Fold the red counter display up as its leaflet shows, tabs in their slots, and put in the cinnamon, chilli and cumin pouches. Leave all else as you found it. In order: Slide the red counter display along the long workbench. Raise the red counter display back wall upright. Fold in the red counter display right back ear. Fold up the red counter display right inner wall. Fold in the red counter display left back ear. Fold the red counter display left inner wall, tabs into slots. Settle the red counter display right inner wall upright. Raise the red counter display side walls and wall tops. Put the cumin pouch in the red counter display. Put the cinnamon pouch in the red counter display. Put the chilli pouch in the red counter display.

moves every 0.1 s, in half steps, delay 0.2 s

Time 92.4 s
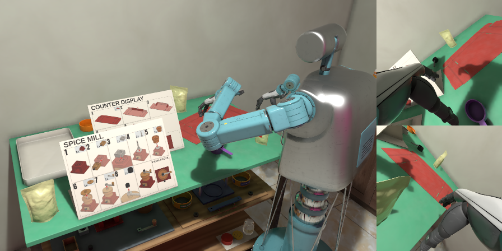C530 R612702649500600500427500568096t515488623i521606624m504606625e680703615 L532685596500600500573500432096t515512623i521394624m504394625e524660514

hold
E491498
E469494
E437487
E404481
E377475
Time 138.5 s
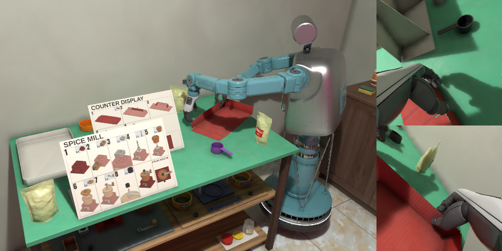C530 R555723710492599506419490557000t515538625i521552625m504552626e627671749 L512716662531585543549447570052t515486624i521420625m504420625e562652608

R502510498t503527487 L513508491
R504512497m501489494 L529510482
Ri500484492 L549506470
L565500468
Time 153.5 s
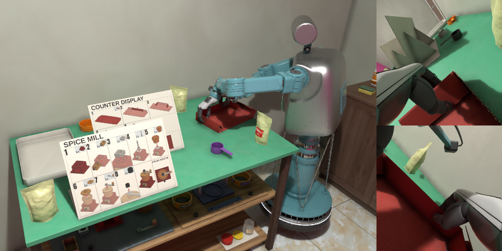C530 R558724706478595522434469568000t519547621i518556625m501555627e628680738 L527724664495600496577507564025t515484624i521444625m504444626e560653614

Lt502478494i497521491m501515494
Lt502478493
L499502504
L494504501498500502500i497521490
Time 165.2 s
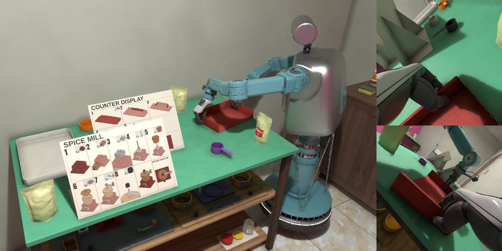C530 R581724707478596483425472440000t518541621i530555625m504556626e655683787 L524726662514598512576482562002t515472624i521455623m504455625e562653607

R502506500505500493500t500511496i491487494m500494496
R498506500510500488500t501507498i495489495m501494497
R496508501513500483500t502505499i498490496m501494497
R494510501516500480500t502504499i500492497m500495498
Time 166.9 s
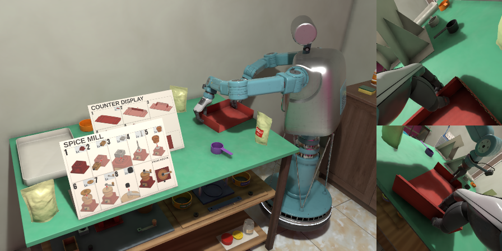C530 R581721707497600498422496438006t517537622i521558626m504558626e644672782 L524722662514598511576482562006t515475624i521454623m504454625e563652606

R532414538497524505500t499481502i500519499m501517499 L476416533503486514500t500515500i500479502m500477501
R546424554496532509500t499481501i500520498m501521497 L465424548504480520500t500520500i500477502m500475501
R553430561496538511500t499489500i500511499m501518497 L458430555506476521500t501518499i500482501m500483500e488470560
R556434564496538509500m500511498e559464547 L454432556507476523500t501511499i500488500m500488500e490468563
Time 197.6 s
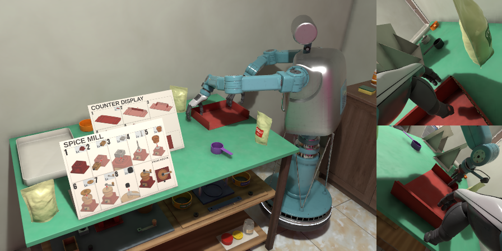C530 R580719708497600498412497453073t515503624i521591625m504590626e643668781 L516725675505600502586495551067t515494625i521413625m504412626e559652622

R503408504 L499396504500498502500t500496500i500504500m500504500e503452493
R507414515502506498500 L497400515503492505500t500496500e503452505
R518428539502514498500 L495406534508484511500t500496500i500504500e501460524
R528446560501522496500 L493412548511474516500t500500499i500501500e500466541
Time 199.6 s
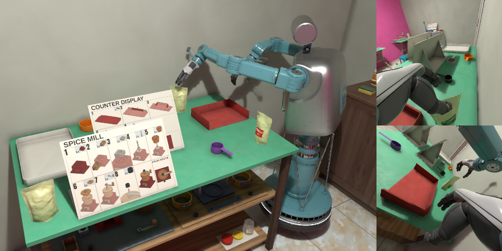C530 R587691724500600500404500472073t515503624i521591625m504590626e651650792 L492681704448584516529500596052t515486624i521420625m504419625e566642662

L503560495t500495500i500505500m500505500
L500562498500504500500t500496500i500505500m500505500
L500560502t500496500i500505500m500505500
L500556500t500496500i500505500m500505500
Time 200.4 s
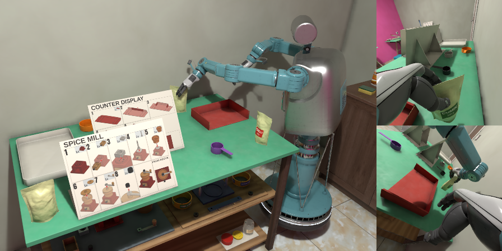C530 R587691724500600500404500472073t515503624i521591625m504590626e651651792 L493700703449584519534500594031t516477624i521431625m504431625e564651657

Lt500495500i500505500m500505500
Lt500501500i500505500m500501500
Lt500498500i500501500m500501500
Lt501486496i500507497m500504498
Lt502473492i500513495m500508497
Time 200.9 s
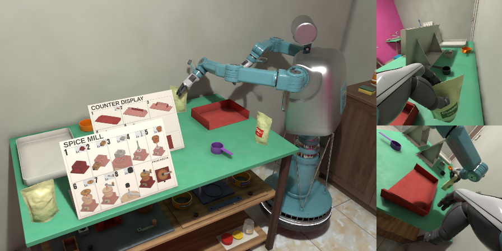C530 R587691724500600500404500472073t515503624i521591625m504590626e651650792 L493700703449584519534500594025t515476625i521437626m504435626e564651657

Lt503467487i499519492m500511495
Lt503469488
L500496500i499519493m500512495
L500474500t503472489e500480498
L500450500m501512495e499466496
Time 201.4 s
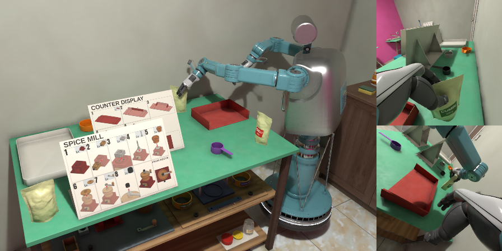C530 R587691724500600500404500472073t515503624i521591625m504590626e651650792 L493700703449584518534500594018t515470624i520438625m504436625e564651657

L500434500i499519492
L500434500
L500434500
L502440500
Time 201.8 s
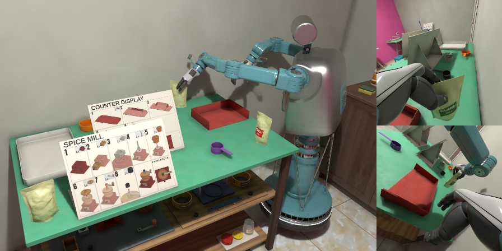C530 R587691724500600500404500472073t515503624i521591625m504590626e650651792 L493690703449584519534500594017t515470623i522439625m504437625e564646657

L502462500
L500486500
hold
hold
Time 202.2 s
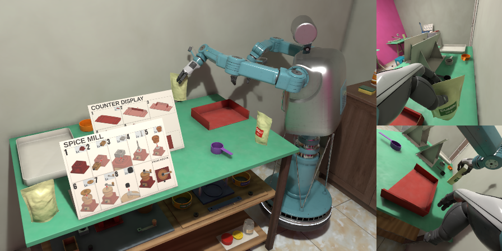C530 R587691724500600500404500472073t515503624i521591625m504590626e650651792 L493680703449584519534500594017t515470623i522440625m505437625e564641656

Lt505473490
hold
L502500500500504500500
L516498497500522500500
L531498490500542500500
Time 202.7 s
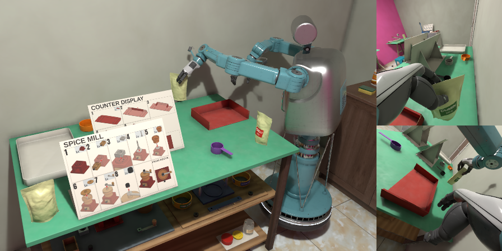C530 R587691724500600500404500472073t515503624i521591625m504590626e650651792 L493680703449584519535500594017t516470624i522440625m505437625e564641656

L542498483502554500500e480478384
L546498485502560498500
L546498487500562498500
L544498487500562498500
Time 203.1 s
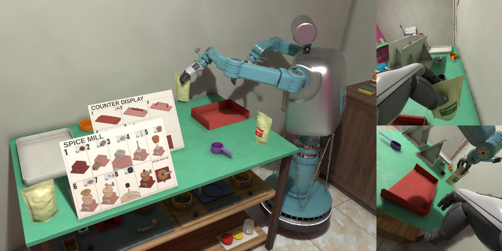C530 R587691724500600500404500472073t515503624i521591625m504590626e650651792 L500680701456584533561500579017t516470624i523440625m505438625e560638640

L544498487500560500500
L544498487500560500500
L543498489500560500500e518506417
L543498489502562498500e521504424
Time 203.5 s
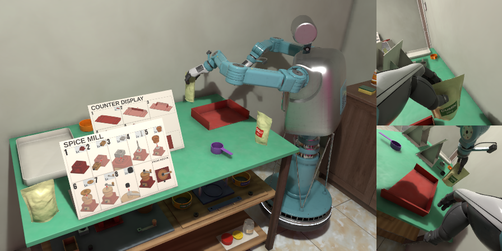C530 R587691724500600500404500472073t515503624i521591625m504590626e651651792 L510680699474584548589501546017t516470624i523440625m505438625e561638619

L543498489502562498500
L543496489500560500500
L541498490500560500500
L541498492500560498500
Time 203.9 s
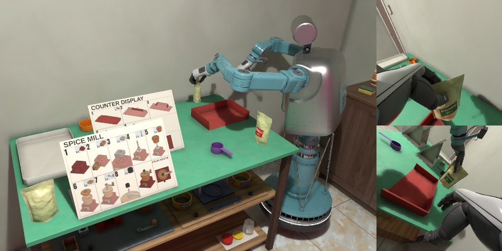C530 R587691724500600500404500472073t515503624i521591625m504590626e651651792 L520680697498584554600500504017t516470624i523440625m505438625e565640603

L541498492502560498500
L541498492502562500500
L541498492502562500500
L542498494500560498500
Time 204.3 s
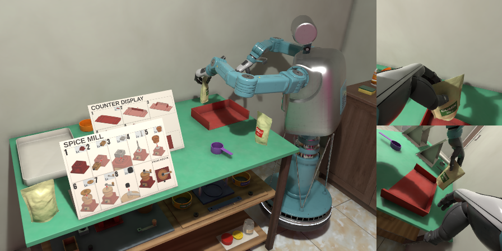C530 R587691724500600500404500472073t515503624i521591625m504590626e651651792 L529679696521584550592500462017t516470624i523440625m505438625e568642594

L544502495500560498500
L544506495500560500500e492510512
L536530497500550500500e491514514
L526558497500536500500e492522512
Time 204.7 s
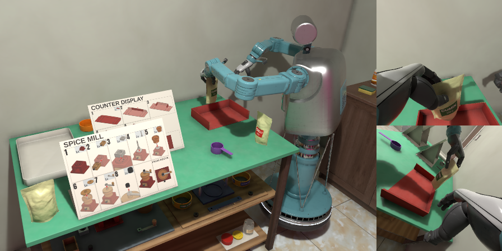C530 R587691724500600500404500472073t515503624i521591625m504590626e650651792 L539680694540584537568500427017t516470624i523440625m505438625e569645593

L514576497500520500500e494526509
L506576499500508500500
L502564500
L500548500
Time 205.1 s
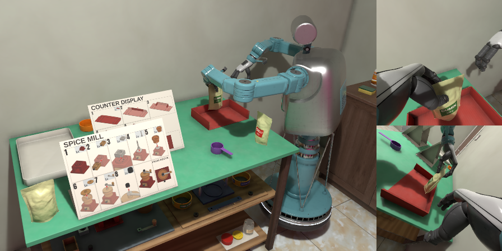C530 R587691724500600500404500472073t515503624i521591625m504590626e650651792 L544691693547584527550500413017t516470624i523440625m505438625e567649595

L500526500500500500500
L500510500
hold
hold
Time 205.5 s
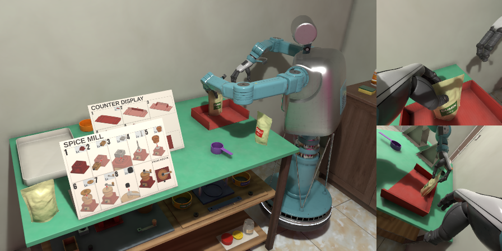C530 R587691724500600500404500472073t515503624i521591625m504590626e650651792 L544700693547584527549500413017t516470624i523440625m505438625e567653596

Rt500505500i500496500m500496500 Lt502483495i498512496m500506498
Rt500506500i500490500m500490500 Lt500497499i500502499m500501499
Ri500490500m500495500 Lt500501500i500499500m500499500
Rt500505500i500495500m500495500 Lt500501500i501498500m500498500
Rt500505500i500497500m500497500 Lt500501500i500498500m500498500
Rt500501500i500499500m500499500 Lt500501500i500498500m500497500
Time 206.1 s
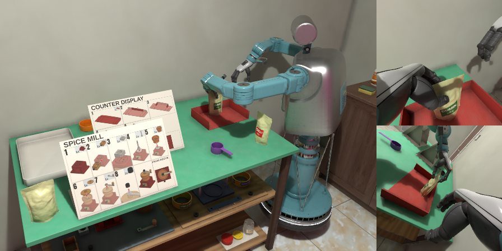C530 R587691724500600500404500472061t515508624i521583625m504583626e650651792 L544700693547584527549500413020t516472624i523438625m505437625e567653596

Rt500506500i500495500m500497499 Lt500506500i500492500m500492500
Rt500501500i500499500m500499500 Lt499513500i499486500m500486500
Rt500505500i500497500m500498500 Lt499514500i499485500m500486500
Rt500500501i500502500m500500501 Lt499509500m500491500
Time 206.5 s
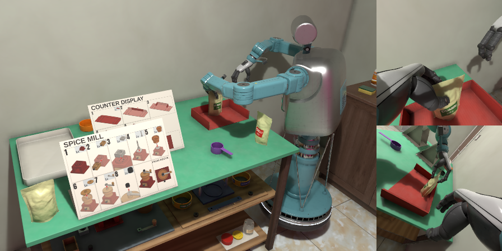C530 R587691724500600500404500472055t515511624i521580625m504581625e650651792 L544700693547584527549500413026t516475624i523435625m505433625e567653596

Rt500499500m500500499 Lt500503500
Rt500499500m500501500
hold
Li499500500
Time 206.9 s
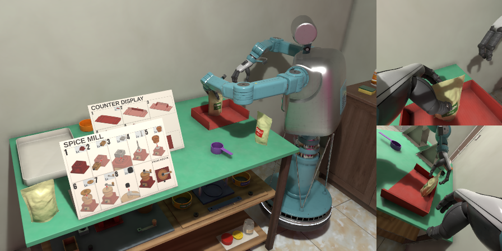C530 R587691724500600500404500472052t515513625i521580625m504580625e650651792 L544700693547584527549500413052t515487624i522420625m505420625e567653596

hold
hold
Rm500499500
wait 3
R495486505498502502500 L500486500
R482450520498508509500 L500448500
R470418533497512517500 L500414500498500502500
R466406535496512519500e516458509 L500402500498498509500e505460495
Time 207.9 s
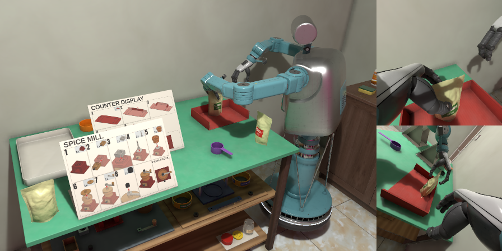C530 R587690724500600500404500473052t515514624i521580625m504580626e651650792 L544699693547584527549500413052t515487624i521420625m505420625e567653596

R469418531497510517500 L498412498496496519500e505458495
R483452518498506509500 L495436497492494532500e510462488
R495486505 L495462497488492541500
L493476497487492547500
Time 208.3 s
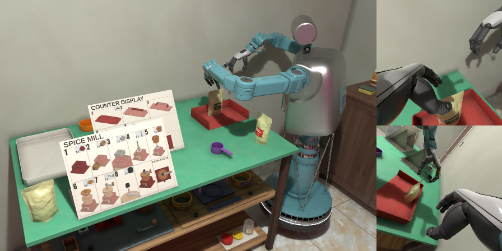C530 R580672731488599498403487481052t515514624i521580625m504580626e653643794 L544681693541587526551502414052t515487624i521420625m505420625e568645595

L493482497485492548500
L495484497487492547500
L496486499490492541500
L498492498495496524500
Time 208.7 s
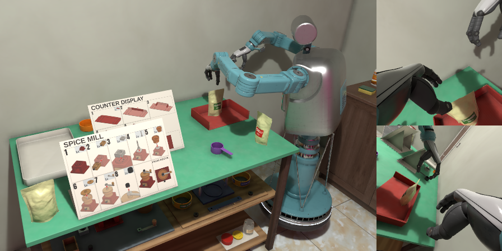C530 R579671731487599497403487482052t515514624i521580625m504580626e654642794 L541675691510598519554511416052t515487624i521420625m505420625e570640593

hold
L500500500
hold
hold
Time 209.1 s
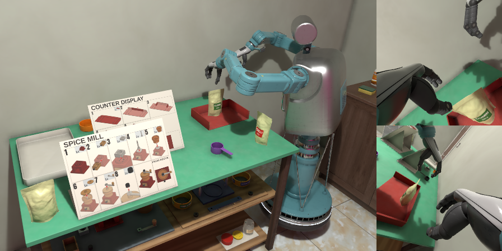C530 R579671731487599498403487482052t515514624i521580625m504580626e654642794 L540674691491598515554517417052t515487624i521420625m505420625e570639592

hold
B499501500
B495503501
B487506501
B479509502
B472513503
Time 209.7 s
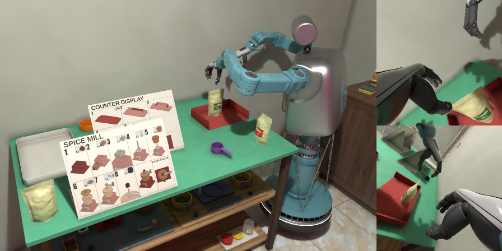C530 R580671730487599497403487481052t515514624i521580625m504580626e654642793 L540674690491599515554517417052t515487624i521420625m505420625e570639591

B465517504
B459520504
B453522505
B449524506
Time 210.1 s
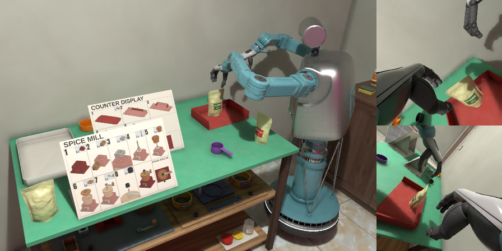C530 R587671717487599497403487480052t515514624i521580625m504580626e660642782 L548674676491599515554517418052t515487624i521420625m505420625e578639580

B445526506
B441528506
B438529506
B437530507
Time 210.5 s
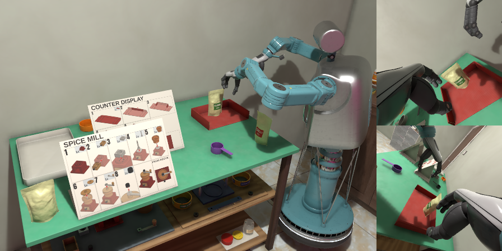C530 R600671694487599497403487479052t515514624i521580625m504580626e671642761 L562674652491598514556517419052t515487624i521420625m505420625e593639558

B437530507
B437530507
B438529507
B440528506
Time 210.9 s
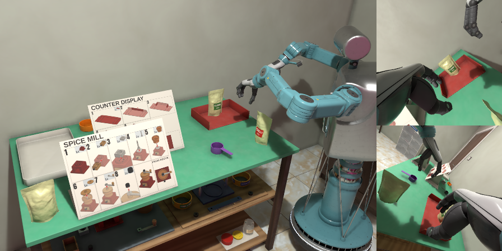C530 R617671666487599497404487477052t515514624i521580625m504580626e686642735 L579673624490598514558517420052t515487624i521420625m505420625e612639530

B443527506
B447525506
B452523505
B457520504
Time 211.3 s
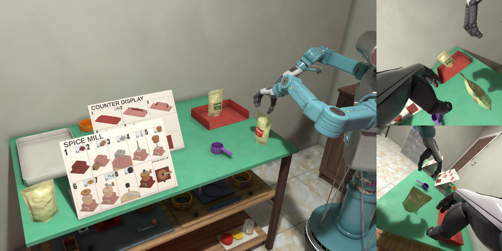C530 R633671641487599497404486475052t515514624i521580625m504580626e701642711 L596673598490598514559517421052t515487624i521420625m505420625e631639505

B463517504
B470514504
B477511503
B484508502
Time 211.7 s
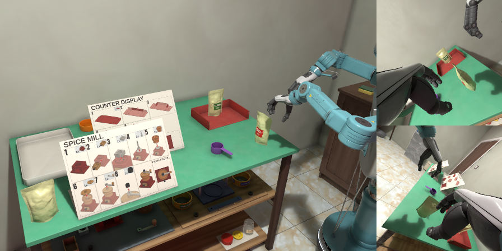C530 R644671624487599497404486474052t515514624i521580625m504580626e712642693 L608673580490598514560518422052t515487624i521420625m505420625e645639486

B491504501
hold
hold
hold
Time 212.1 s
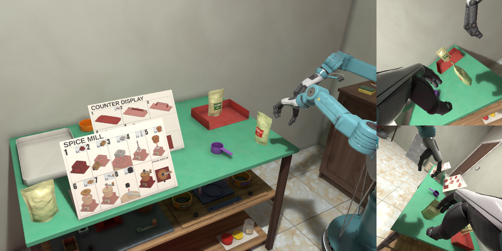C530 R648671618487599497405486473052t515514624i521580625m504580626e716642686 L612673574490598514561518422052t515487624i521420625m505420625e650639479

hold
hold
hold
hold
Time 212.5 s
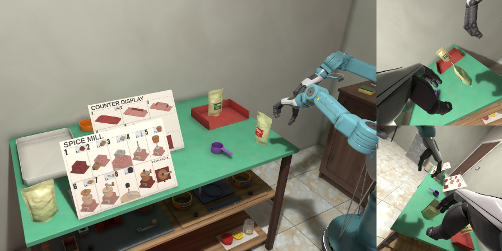C530 R648671618487599496405486473052t515514624i521580625m504580626e716642687 L612673575490598514561517422052t515487624i521420625m505420625e650639479

B501501500
B502504500
B505507500
B507512500
B510516500
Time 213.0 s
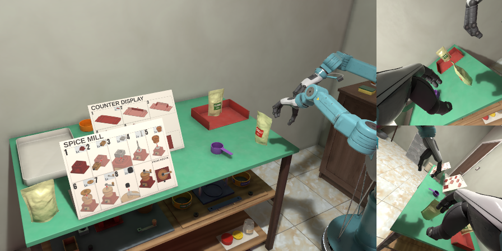C530 R647671618487599496405486473052t515514624i521580625m504580626e716642686 L611673574490598514561517422052t515487624i521420625m505420625e650639478

B513520500
B515524500
B517528500
B519531500
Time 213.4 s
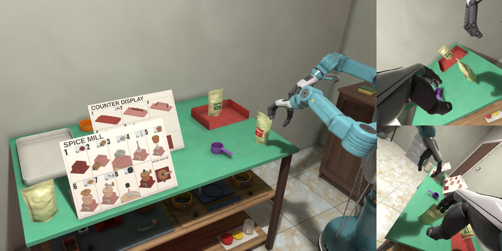C530 R639671613487599496405486473052t515514624i521580625m504580626e709642682 L603673569490598514561517422052t515487624i521420625m505420625e643639475

B522534501
B524538501
B526541500
B527544500
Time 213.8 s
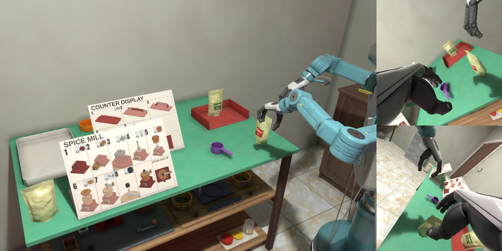C530 R625671604487599496405486473052t515514624i521580625m504580626e695642674 L589673561489598514561517422052t515487624i521420625m505420625e630639466

B529547500
B531550500
B533552500
B534554500
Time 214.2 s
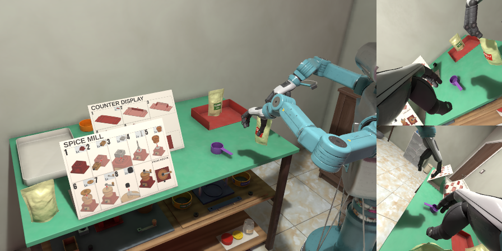C530 R605671592487599496405486473052t515514624i521580625m504580626e676642662 L569673548490598514561517422052t515487624i521420625m505420625e611639454

B535556500
B536558501
B537560501
B538561500
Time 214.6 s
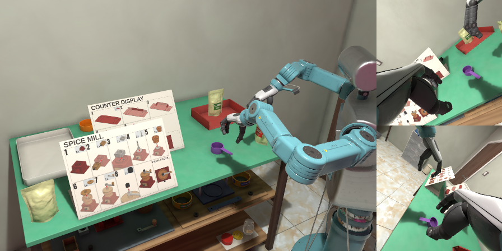C530 R581671577487599496405486473052t515514624i521580625m504580626e652642648 L545673534490598514561517422052t515487624i521420625m505420625e587639440

B539562500
B540563500
B540563501
B540563501
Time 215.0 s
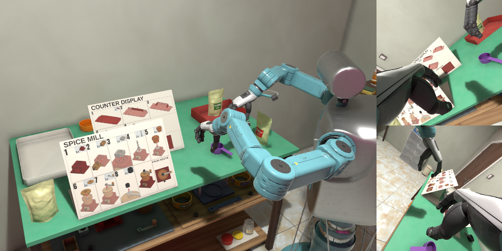C530 R554671561487599496405486473052t515514624i521580625m504580626e625642631 L518673517490598514561517423052t515487624i521420625m505420625e560639423

B539563500
B539563500
B539563500
B539562500
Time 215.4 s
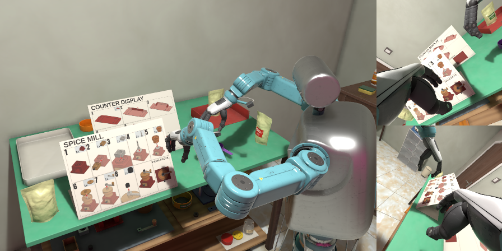C530 R526671543487599496405487473052t515514624i521580625m504580626e597642614 L490673500490598514561517423052t515487624i521420625m505420625e532639406

B538560500
B537559501
B536558501
B535556500
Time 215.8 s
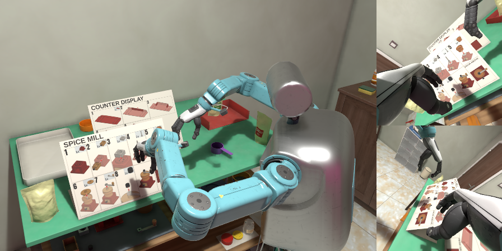C530 R498671527487599496405487473052t515514624i521580625m504580626e570642598 L463674483490598514561517423052t515487624i521420625m505420625e505639389

B534554500
B532552500
B531549500
B529546500
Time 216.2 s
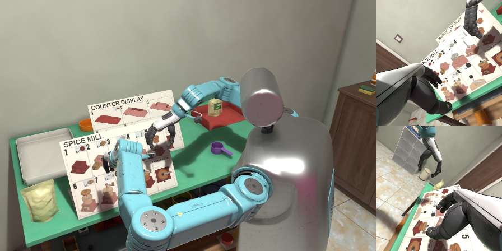C530 R474671512487599496405487473052t515514624i521580625m504580626e545642582 L438673468490598514561517423052t515487624i521420625m505420625e480639374

B527543501
B525540501
B523537500
B521534500
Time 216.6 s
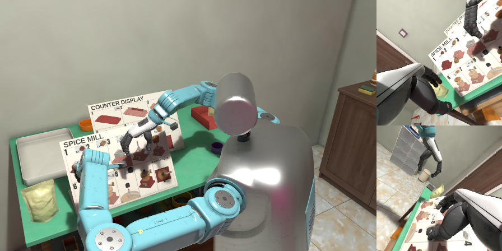C530 R454671499487599496405487472052t515514624i521580625m504580626e524642570 L419674455490598514561517423052t515487624i521420625m505420625e460639361

B519531500
B517527500
B514523500
B512519500
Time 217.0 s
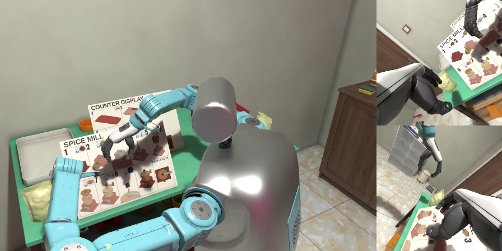C530 R440671490487599496405487472052t515514624i521580625m504580626e509642560 L404674446490598514561517423052t515487624i521420625m505420625e445639352

B510515500
B507511500
B504507500
hold
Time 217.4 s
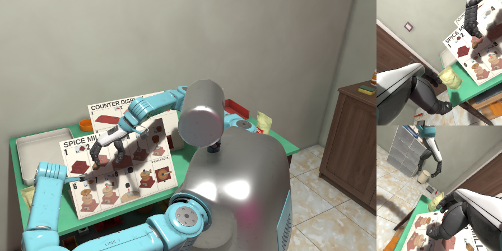C530 R432671485487599496405487472052t515514624i521580625m504580626e500642555 L396674441490598514561517423052t515487624i521420625m505420625e436639346

hold
hold
hold
hold
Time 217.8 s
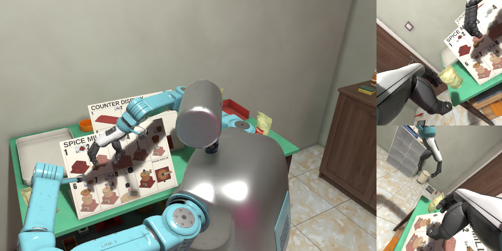C530 R431671485487599496405486472052t515514624i521580625m504580626e499642554 L395673441490598514561517423052t515487624i521420625m505420625e435639345

L474506535502502502500
L449512572504502504500
L435518591504502504500
L435518589504502504500
